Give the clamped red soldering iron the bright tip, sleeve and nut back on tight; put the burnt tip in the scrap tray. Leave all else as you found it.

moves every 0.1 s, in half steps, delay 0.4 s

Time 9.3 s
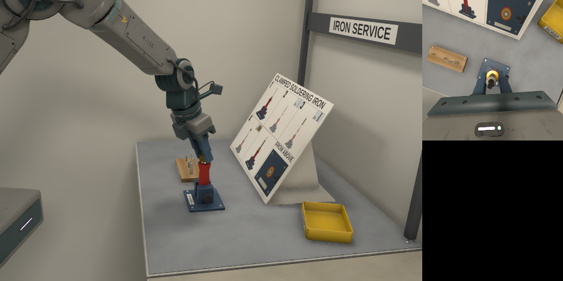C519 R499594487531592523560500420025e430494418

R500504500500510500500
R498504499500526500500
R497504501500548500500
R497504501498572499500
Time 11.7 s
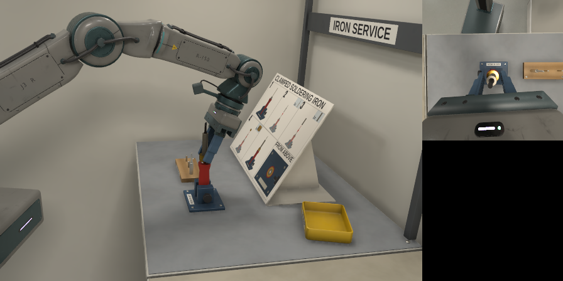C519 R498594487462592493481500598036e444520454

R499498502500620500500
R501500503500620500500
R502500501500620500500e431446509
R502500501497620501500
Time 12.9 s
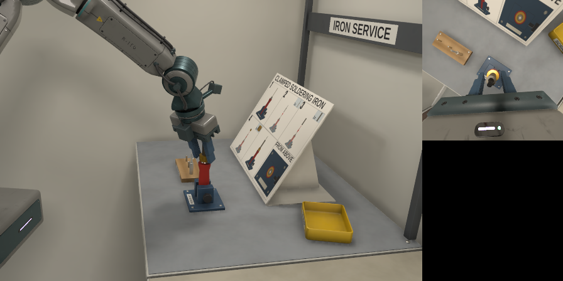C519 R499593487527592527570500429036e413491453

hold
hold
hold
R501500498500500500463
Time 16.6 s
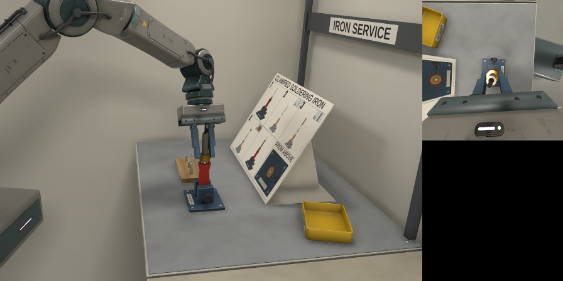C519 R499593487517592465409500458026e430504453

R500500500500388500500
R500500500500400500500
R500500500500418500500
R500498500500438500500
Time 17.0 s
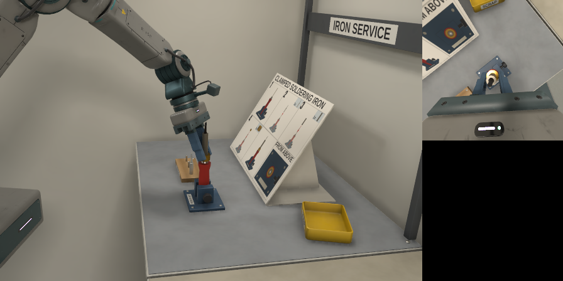C519 R499593487537592490473500404026e424494440

R501498498500460500500
hold
hold
hold
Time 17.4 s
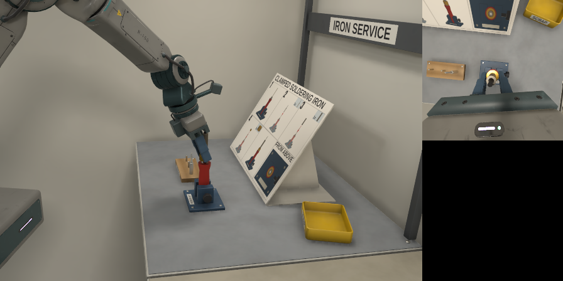C519 R499593487535592517544500410026e427492423

R500498500502500501511
hold
hold
hold
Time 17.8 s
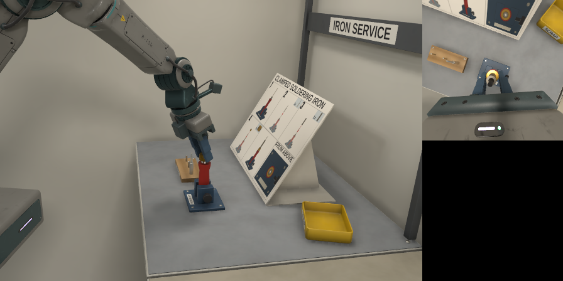C519 R499593487532592523560499420026e430494418

R500502500497510501500
R502502501497528501500
R502502501500550500500
R500500500500570500500
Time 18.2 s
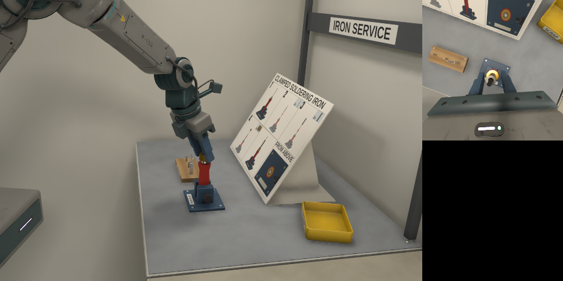C519 R499593487531592524560500420037e430494417

R501500498498590499500
R501500498498608499500
R501500498498618499500
R499498497498622499500
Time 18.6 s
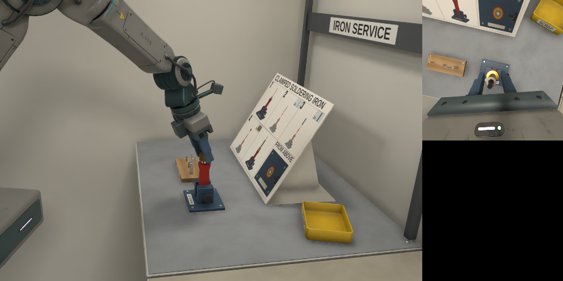C519 R499594487534592517544500410037e428493423

R499500497498622499500
R498500499498620499500
R499500497498620499500
R499500497500620500500
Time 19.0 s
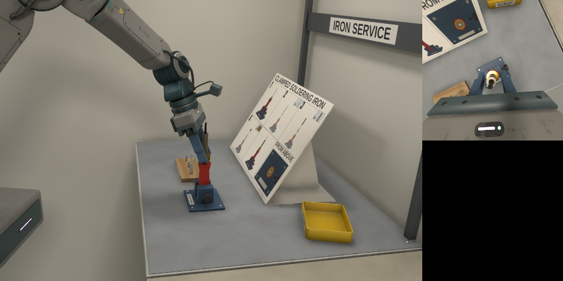C519 R499593487537592490474500404037e424494440

R496500499500622500500
R496500499498622499500
R498500499497620501500
R498500499499620502500
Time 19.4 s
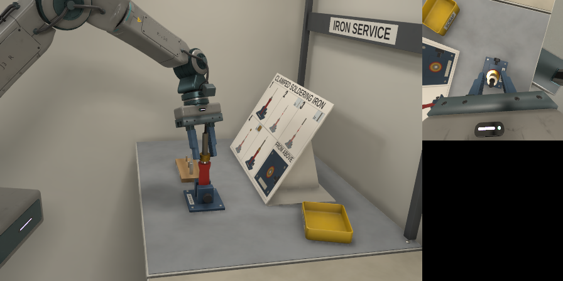C519 R499593487517592465410500457037e430504453

R499500497500620500500
R499498497500620500500
R499498502500620500500
R502498501499620502500
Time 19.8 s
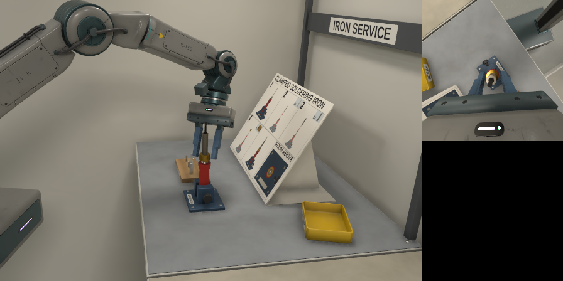C519 R498593487484592465409500541037e438516459

R499500502499620502500
R499500502498620499500
R499498502498620499500
R501498503500620500500e451436482
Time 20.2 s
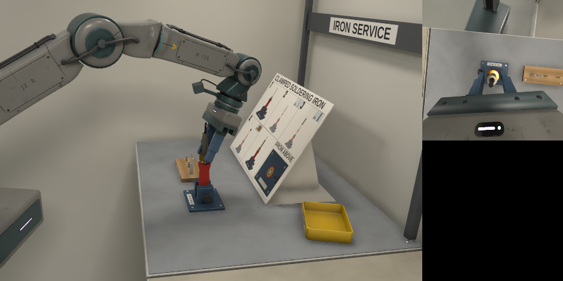C519 R498593487463592489472500596037e444520454

R502498501500620500500
R501498503500620500500
R500498500497620501500
R502500501497620501500
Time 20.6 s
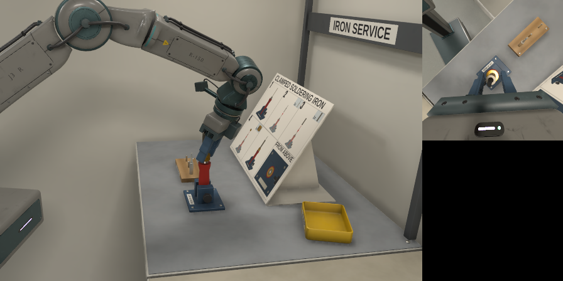C519 R498593487468592521554500584037e439510447

R502500501498620499500
R501500498498620499500
R501500498498614499500
R503502499498602499500
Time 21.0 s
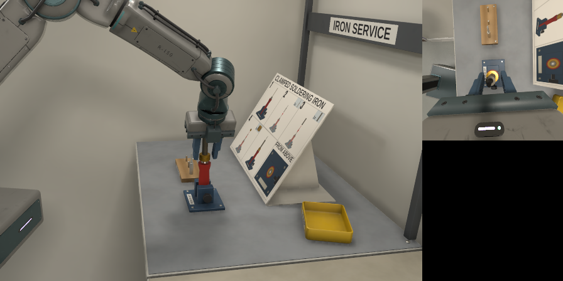C519 R499593487495592538599500514037e427498445

R502500501498584499500
R503500499500564500500
R500500500500540500500
R501500498500518500500
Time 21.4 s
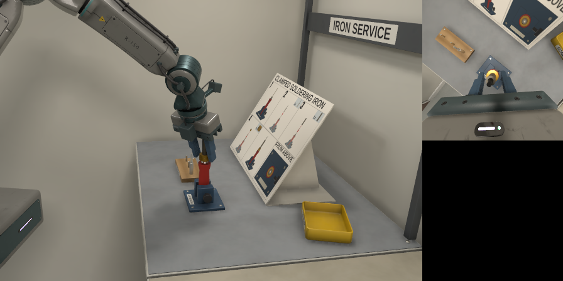C519 R499593487525592529576500435037e413491452

hold
hold
hold
R499500502500500500463
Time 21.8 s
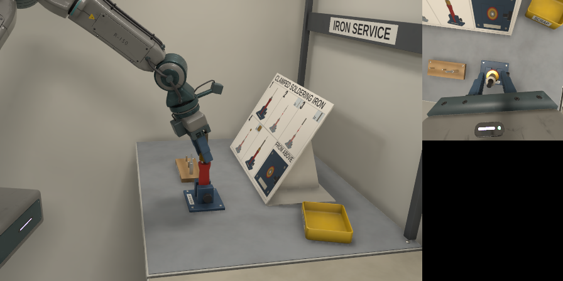C519 R499593487536592515538500408037e405493463

hold
hold
hold
R500500500500490500500
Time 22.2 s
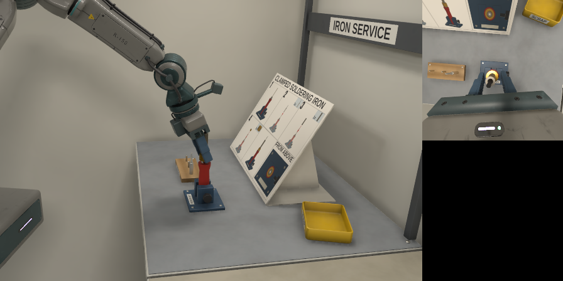C519 R499593487536592514536500407037e404493463

R500500500500474500500
R500500500500450500500
R500500500500428500500
R500500500500408500500e551498442
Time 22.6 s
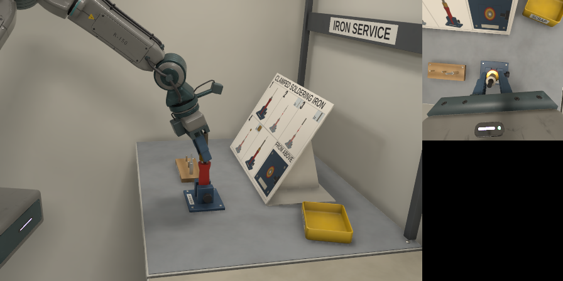C519 R499593487536592515536500407025e404493464

R500500500500394500500
R500500500503384499500
R500500500503380499500
R500500500503378499500
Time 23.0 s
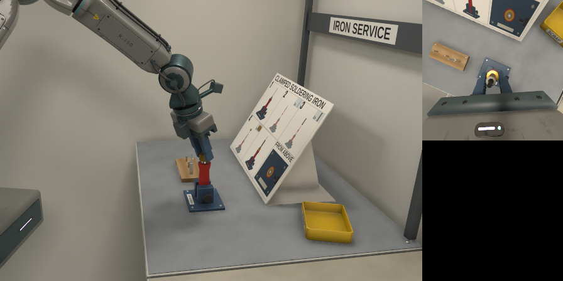C519 R499593487528592527570500428025e410491455

R500498500502378501500
R501498498503380499500
R501498498503380499500
R501500498503380499500
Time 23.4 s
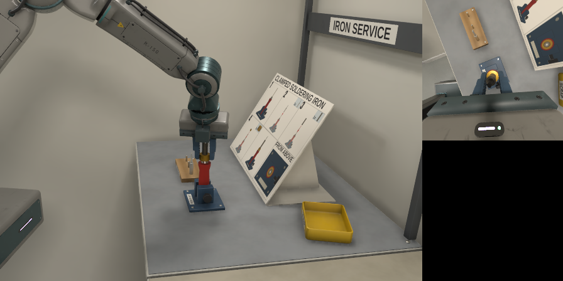C519 R499593487499592538600500502025e423495446

R501500498503380499500
R501500496503380499500
R501500496503380499500
R503500497503378499500
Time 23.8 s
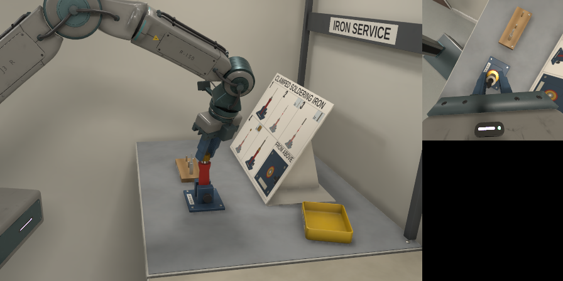C519 R498593487470592524563501578025e437507445

R503500499503378499500
R503502499503380499500
R503502499502380501500
R503502499502380501500
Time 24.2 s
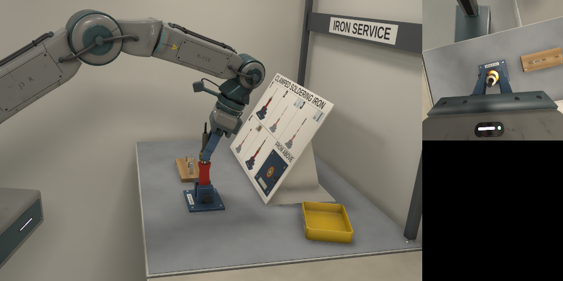C519 R498593487462592493483501598025e444519451

R504502499502380501500
R504502501502380501500e452438491
R504502501502378501500
R504502501502378501500
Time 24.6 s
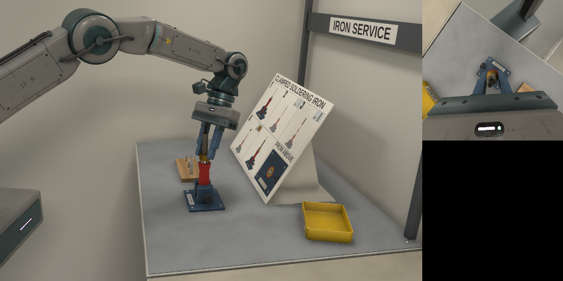C519 R498593487480592466414500551025e441519457

R504502501502380501500
R503504503501380503500
R501504503501380503500
R501504503502380501500
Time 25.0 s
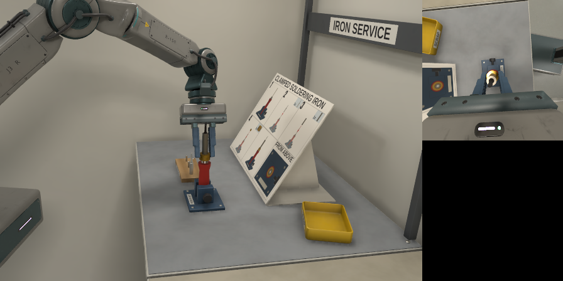C519 R499593487513592463405500467025e432507456

R501504503500380500500
R501504503499388502500
R499504502499398502500
R499502502500416500500
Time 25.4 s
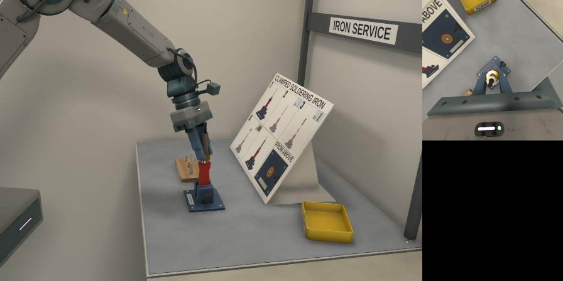C519 R499593487536592486463500407025e425495444

R499502502500438500500
R500502500500462500500
R500502500499482502500
hold
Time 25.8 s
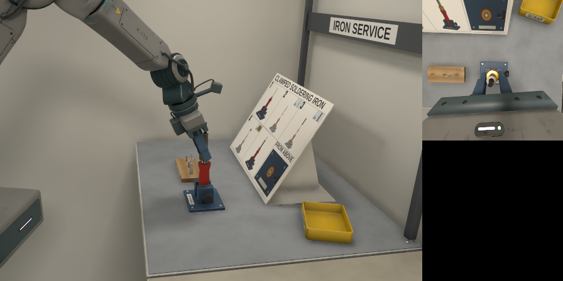C519 R499593487536592515539500408025e425491427

hold
hold
R499502502500502500511
hold
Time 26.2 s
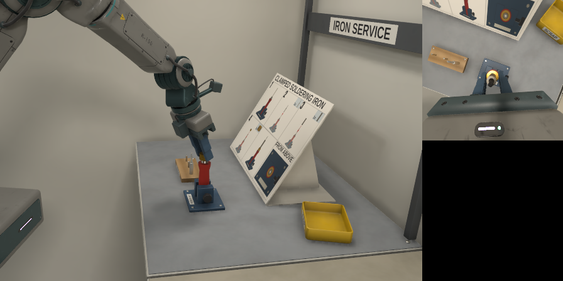C519 R499593487532592523560500420025e429494418

hold
hold
R501500498499510502500
R501502498499526502500
R500502500500548500500
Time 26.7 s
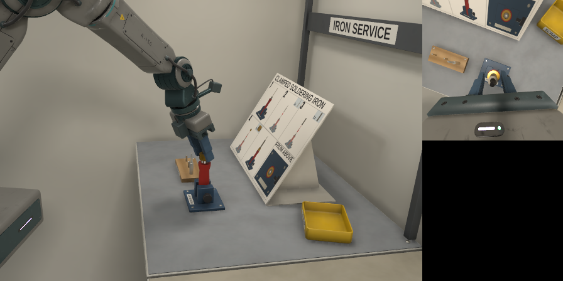C519 R499593488532592523560499420036e429494419

R501502498500572500500
R501500498500592500500
R501500498498608499500
R501498498498618499500
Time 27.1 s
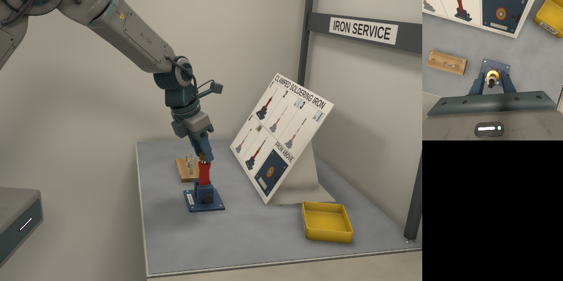C519 R499593487534592519549500413036e429493421

R501498498498622499500
R499500497498622499500
R499502497498620499500
R496500499500620500500
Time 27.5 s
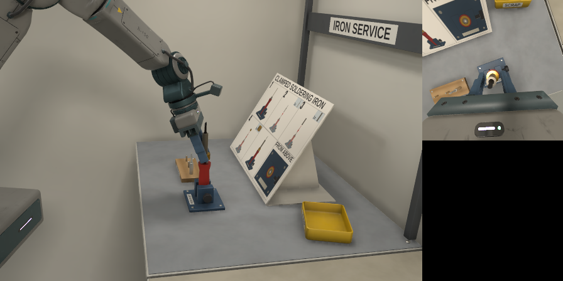C519 R499593487538592494484500401036e424492436

R499500497500622500500
R499500497498622499500
R498502499497620501500
R496500499499620502500
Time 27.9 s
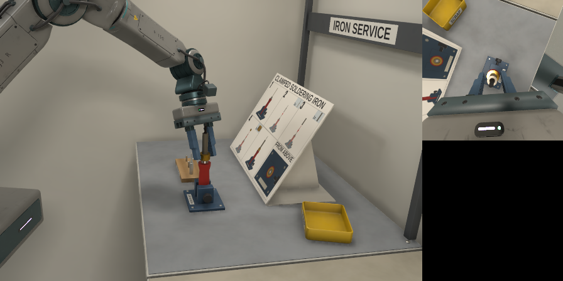C519 R499593487520592467415500448036e427500451

R499498497500620500500
R499498497500620500500
R498500499499620502500
R500500500499620502500
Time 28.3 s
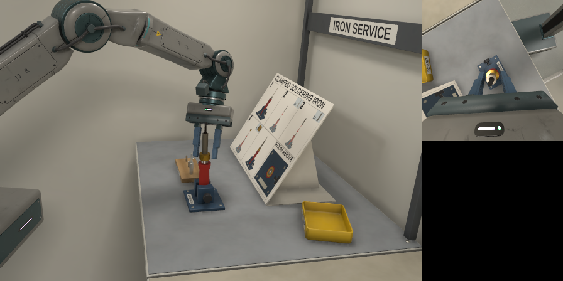C519 R499593487488592463405500531036e436513459

R499498502498620499500
R499498502498620499500
R499498502500620500500
R502500501500620500500
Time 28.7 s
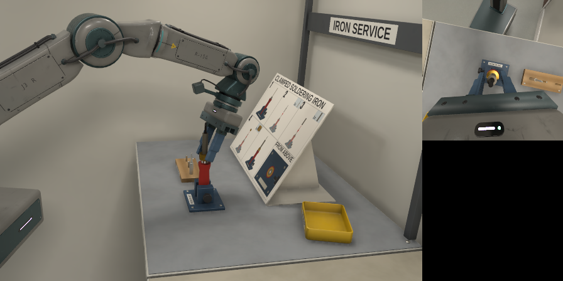C519 R498593487464592485461500592036e443520456

R502498501500620500500
R499498502499620502500
R501498503499620502500
R502500501498620499500
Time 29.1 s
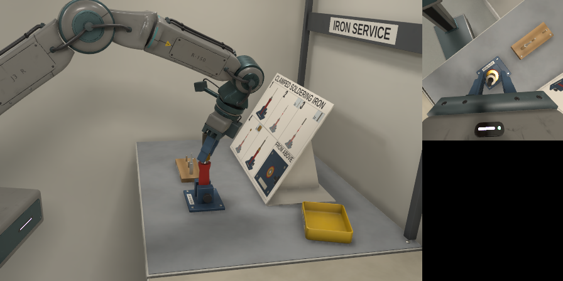C519 R499593487465592517545500589036e441513449

R502500501498620499500
R500500500498620499500e425462530
R503500499497620501500
R503500499498614499500
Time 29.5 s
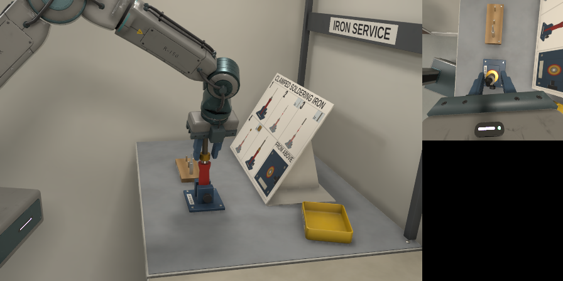C519 R499593487490592538597500524036e431500445

R503500499498602499500
R501500498498584499500
R500500500498564499500
R500500500500540500500
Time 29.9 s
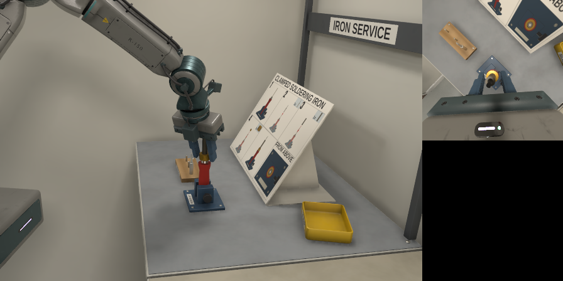C519 R499593487522592532582500443036e416492450

R500500500500518500500
hold
hold
R501500498500500500463
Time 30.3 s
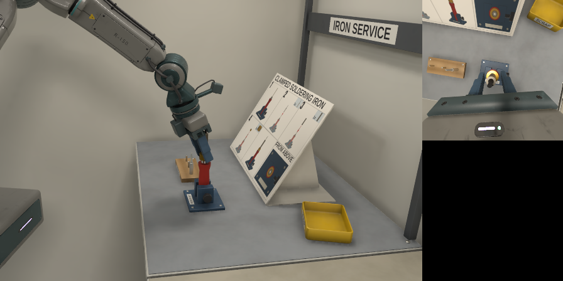C519 R499593487536592516540500408036e405493462

hold
hold
hold
R501500498500498500500
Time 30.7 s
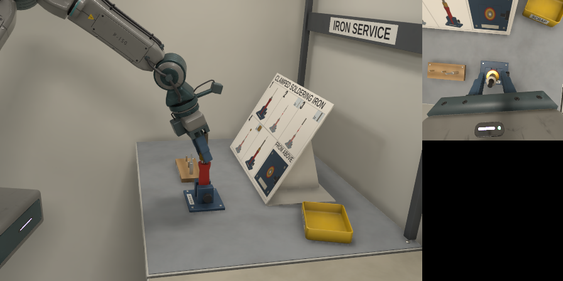C519 R499593487536592514536500407036e404494464

R501500498500482500500
R501500498500462500500
R500500500500438500500
R500500500500420500500
R500500500502400501500
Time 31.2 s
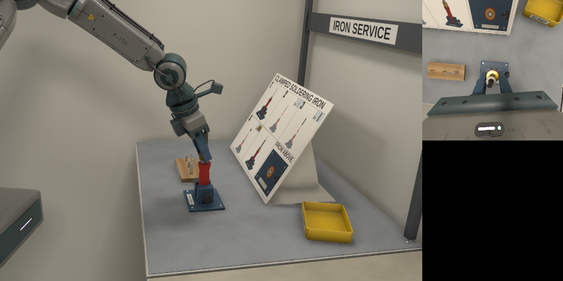C519 R499593487536592515538500407026e404493464

R500498500502386501500
R500498500502380501500
R501498498503378499500e570540479
R499496497503378499500
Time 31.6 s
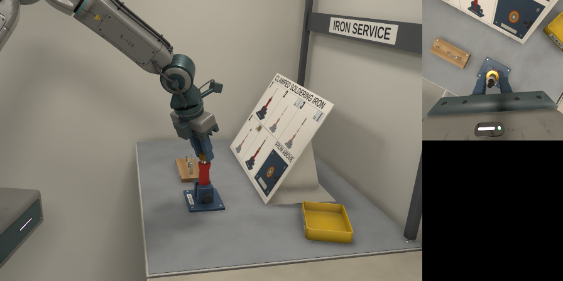C519 R499593487525592529576500434026e411491454

R499496497503378499500
R499496497503380499500
R501496496503380499500
R501496496503378499500
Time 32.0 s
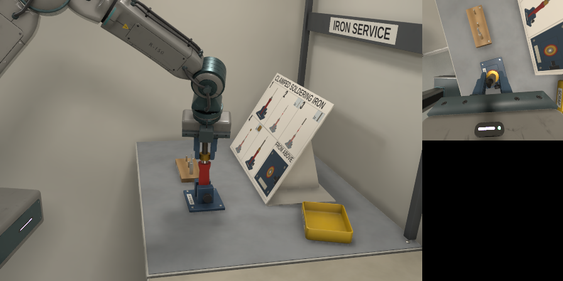C519 R499593487494592538599501513026e425496445

R501496496503378499500
R501496496503380499500
R501496496504380499500
R501496496504378499500
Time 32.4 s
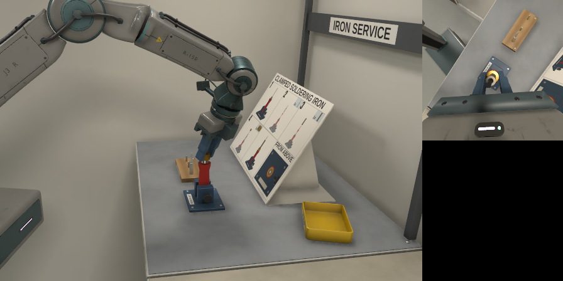C519 R498593487467592520555501584026e438508446

R503498497502378501500
R503498497502380501500
R503498497502380501500
R503498497502380501500
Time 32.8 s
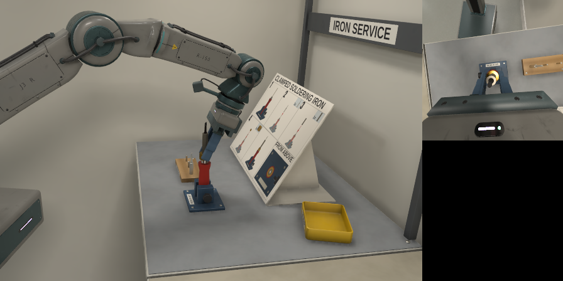C519 R498593487463592489472500596026e444519453

R503498499502380501500
R503498499502380501500
R503498499502380501500
R503498499502380501500
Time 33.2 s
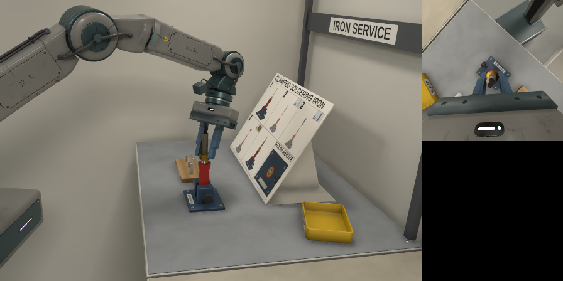C519 R498593486484592464409501541026e440517458

R503498499500380500500
R502498501500380500500
R502498501499380502500
R502498501499382502500
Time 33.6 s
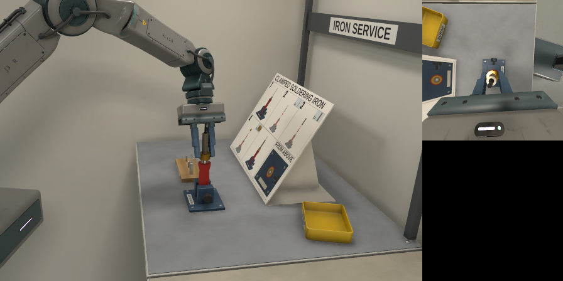C519 R499593487517592465409501458026e431505454

R500498500502384501500
R500498500502392501500
R500498500502406501500
R500498500502428501500
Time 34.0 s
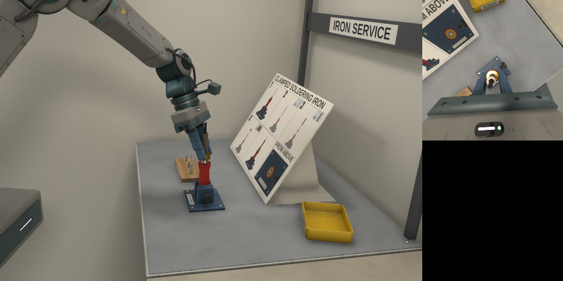C519 R499593487537592489473499404026e424494441

R500498500502448501500
R500500500502472501500
R500500500
hold
